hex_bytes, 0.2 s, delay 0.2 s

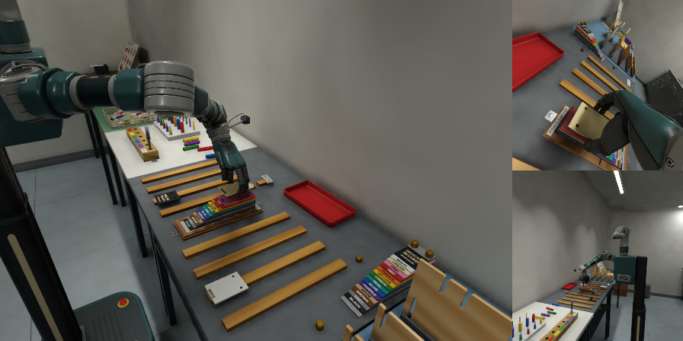R -60 496 826, 0 100 -1, 53 -1 -85, 56, tips 15 11 125, 24 82 126, 6 82 126, -10 41 63, -21 39 57. Base. Camera 598, 0 47 88, 100 0 0

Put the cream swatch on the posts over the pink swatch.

80280383380080080072E800800800800800800800800800800800800800800800800800800
